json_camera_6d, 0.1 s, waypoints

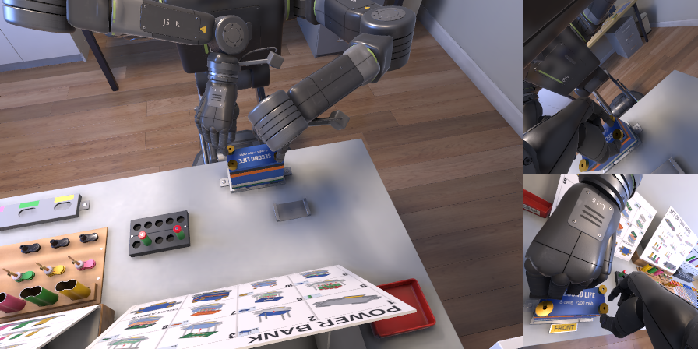R -74 -69 727, 4 58 81, -27 79 -55, 15, tips 15 26 124, 15 68 126, 6 43 74, -10 40 66, -22 39 59. L 37 -54 713, 3 58 82, 7 81 -58, 14, tips 15 -26 124, 15 -68 125, 6 -43 74, -10 -40 66, -21 -39 59. Base. Camera 669, -3 -58 -82
{"right": {"position": [-0.074, -0.069, 0.727], "rotation": [0.962, 0.201, -0.187, -0.272, 0.788, -0.552], "gripper": 0.015, "thumb": [0.015, 0.026, 0.124], "index": [0.015, 0.068, 0.126], "middle": [0.006, 0.043, 0.074], "ring": [-0.010, 0.040, 0.066], "little": [-0.022, 0.039, 0.059]}, "left": {"position": [0.037, -0.054, 0.713], "rotation": [0.997, -0.069, 0.017, 0.067, 0.813, -0.578], "gripper": 0.014, "thumb": [0.015, -0.026, 0.124], "index": [0.015, -0.068, 0.125], "middle": [0.006, -0.043, 0.074], "ring": [-0.010, -0.040, 0.066], "little": [-0.021, -0.039, 0.059]}, "base": [0.000, 0.000, 0.000]}

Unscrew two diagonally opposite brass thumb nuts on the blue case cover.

{"right": {"position": [-0.073, -0.065, 0.733], "rotation": [0.888, 0.360, -0.286, -0.459, 0.733, -0.502], "gripper": 0.015, "thumb": [0.016, 0.027, 0.124], "index": [0.016, 0.068, 0.126], "middle": [0.006, 0.043, 0.073], "ring": [-0.010, 0.040, 0.065], "little": [-0.021, 0.039, 0.059]}, "left": {"position": [0.038, -0.050, 0.718], "rotation": [0.991, 0.086, -0.104, -0.130, 0.810, -0.572], "gripper": 0.014, "thumb": [0.015, -0.026, 0.124], "index": [0.015, -0.067, 0.125], "middle": [0.006, -0.043, 0.074], "ring": [-0.010, -0.040, 0.066], "little": [-0.021, -0.039, 0.059]}, "base": [0.000, 0.000, 0.000]}
